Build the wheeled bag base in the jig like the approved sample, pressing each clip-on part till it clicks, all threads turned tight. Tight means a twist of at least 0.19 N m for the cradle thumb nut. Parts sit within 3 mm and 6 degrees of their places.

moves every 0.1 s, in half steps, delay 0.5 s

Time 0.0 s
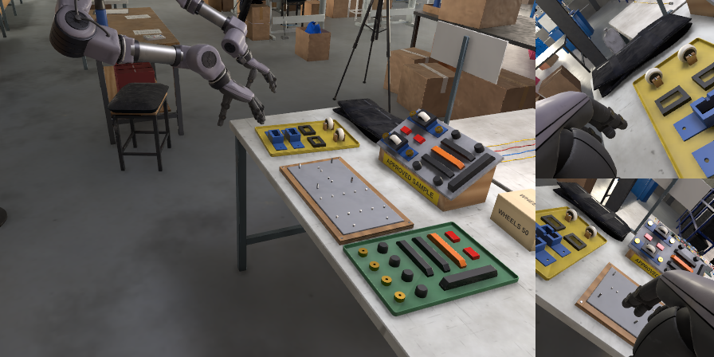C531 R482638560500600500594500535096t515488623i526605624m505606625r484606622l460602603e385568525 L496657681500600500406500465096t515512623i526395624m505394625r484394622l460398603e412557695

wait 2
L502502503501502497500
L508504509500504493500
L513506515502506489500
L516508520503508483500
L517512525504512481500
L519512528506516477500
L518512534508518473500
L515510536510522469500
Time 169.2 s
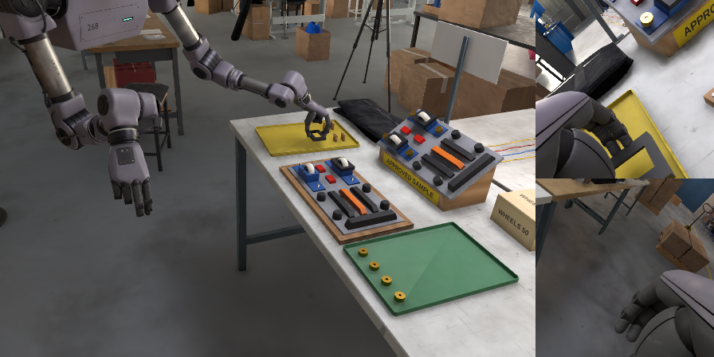C531 R433644455500600500536500407029t515525624i522569625m505569625r489540566l473538560e374633529 L550681636500600500404500473045t515484624i523423625m505423625r489460561l473462554e448622649

L482478401
L480482403500498500500
L480484405500496500500
L480488405
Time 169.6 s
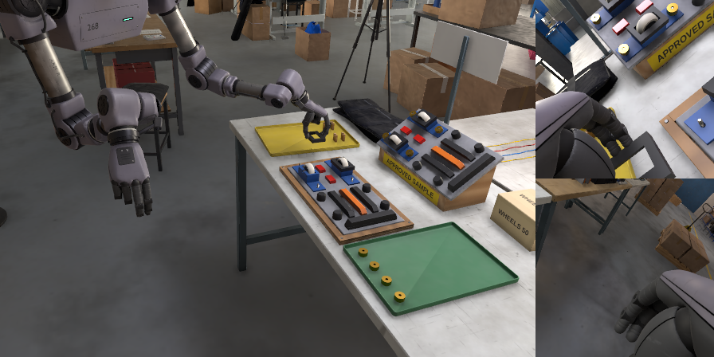C531 R433644455500600500535500407029t515525624i522569625m505569625r489540566l473538560e374633529 L547674616500600500405500470045t515484624i523423625m505423625r488459557l473461552e445627636

L482494405500498500500
L483510417500498500500
L486522431
L492528461500498500500
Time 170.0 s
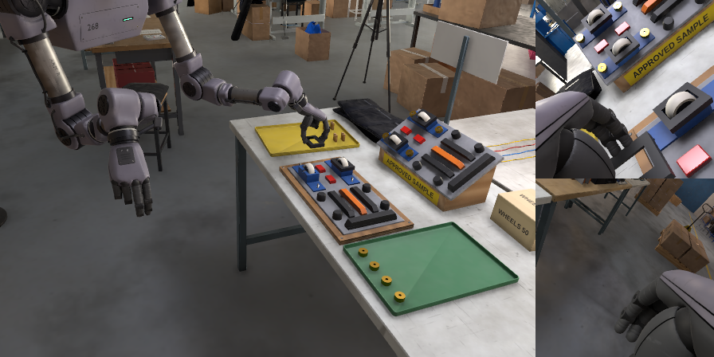C531 R433644455500600500535500407029t515525624i522569625m505569625r489540566l473538560e374633529 L543669595500600500405500468045t515484624i523423625m505423625r488458556l472460551e443630616

L497528488
L500518500498500500500
L500506502
hold
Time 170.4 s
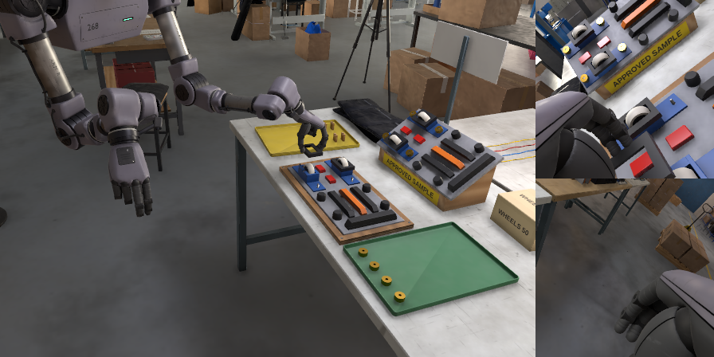C531 R433644454500600500535500407029t515525624i522569625m505569625r489540566l473538560e374633529 L539668575500600500406500466045t515484624i523423625m505423625r488458556l472460551e441628599

hold
L498514502498500496500
L496526502495500492500
L494530504495500490500
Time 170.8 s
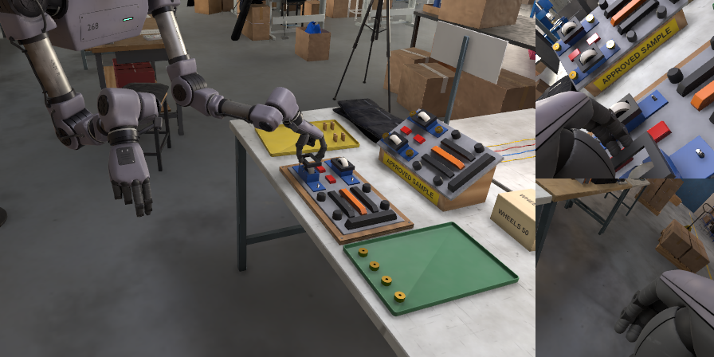C531 R433644455500600500536500407029t515525624i522569625m505569625r489540566l473538560e374633529 L538674570500600500406500465045t515484624i523423625m505423625r488458556l472460551e440627595

L496524504497500490500
L498514500
L500508498
L504504498500500498500
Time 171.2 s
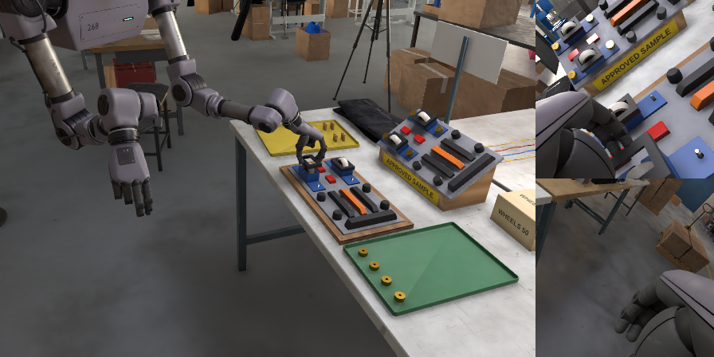C531 R433644455500600500536500407029t515525624i522569625m505569625r489540566l473538560e374633529 L538675570502600499406501465045t515484624i523423625m505423625r488458556l472460551e440628596

L506502498
L506502498502500504500
L504502498501500508500
L502504498501500510500
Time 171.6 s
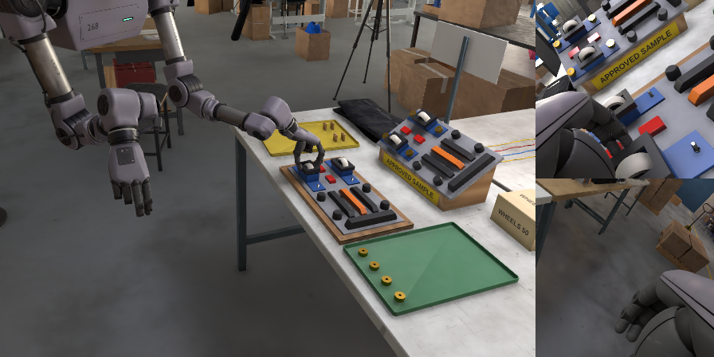C531 R433644455500600500536500407029t515525624i522569625m505569625r489540566l473538560e374633529 L537680570507600496406506465045t515484624i523423625m505423625r488458556l472460551e436629598

L500506500501500510500
L500504500502500506500
hold
hold
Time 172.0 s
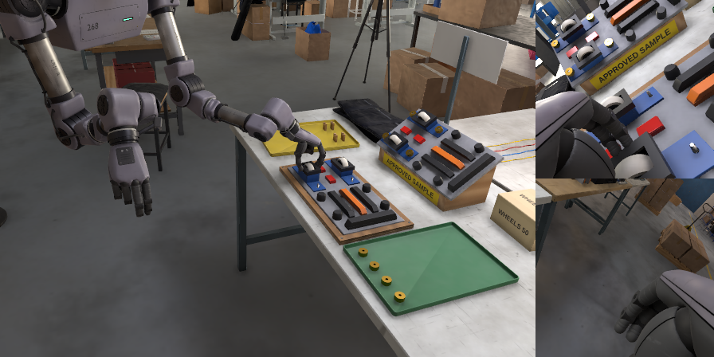C531 R433644455500600500536500407029t515525624i522569625m505569625r489540566l473538560e374633529 L538680570506600497406505465045t515484624i523423625m505423625r488458556l472460551e438629597

L498510502t503474494i499513498m500513496r500499500
L494520502t504460487i498520496m500520493
L488530503t505453482i498524494m500524492
L480540507t506451481i498525494m500524492
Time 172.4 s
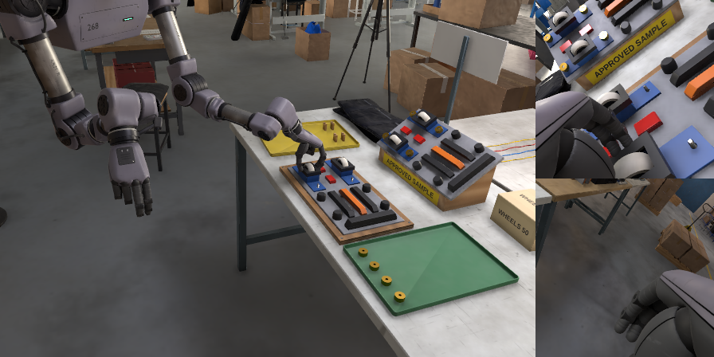C531 R433644455500600500536500407029t515525624i522569625m505569625r489540566l473538560e374633529 L538681570500600498406500465045t515484624i523423625m505423625r488458556l472460551e440628596

L480540507t505451481
hold
L480538507
hold
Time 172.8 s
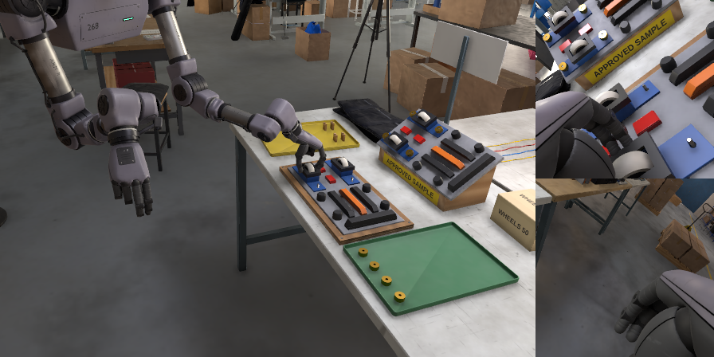C531 R434644455500600500536500407029t515525624i522569625m505569625r489540566l473538560e374633529 L538682570501600498406500465044t515484624i523424625m505424624r488457556l472460551e440628596

L482534507t504462488i498519496m500519495
L490520503t501486498i499507499m500507499
L498504500t500501500i500499500m500500501
L500502500m500499500
Li500499500
Lt500500499i500499500m500499500
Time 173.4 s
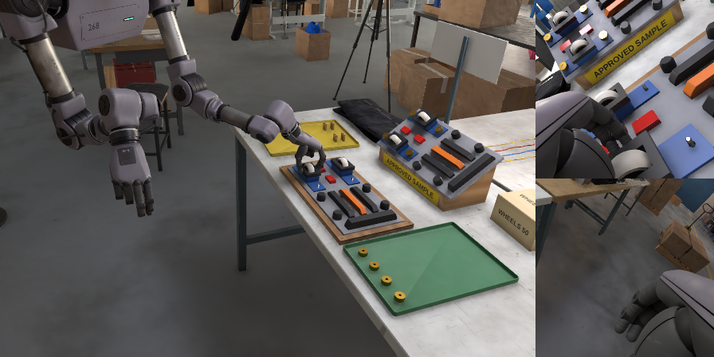C531 R434644454500600500536500407029t515525624i522569625m505569625r489540566l473538560e374633529 L538683570503600497406502465044t514483624i523424625m505424624r488457556l472460551e439628597

Lt500502500i500497500m500498500
Lt500507500i501493500m500493500r500501503l500501502
L500498500t501507500i501492500m500491500r500502506l500501504
L500486500t501504500i500496500m500494500r500503507l501502505
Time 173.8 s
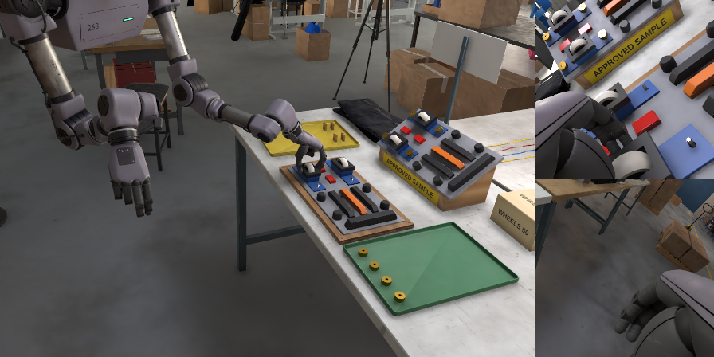C531 R433644455500600500536500407029t515525624i522569625m505569625r489540566l473538560e374633529 L538683570501600498406500465048t514486624i523422625m505422625r488457556l472460551e441628596

L498472502500502500500t501500500m500499500r500501506l500501505
L486452507500506500500i500502500r500501504l500501504
L471434516502510500500m500502500
L456428523502514500500t500499500l500500502
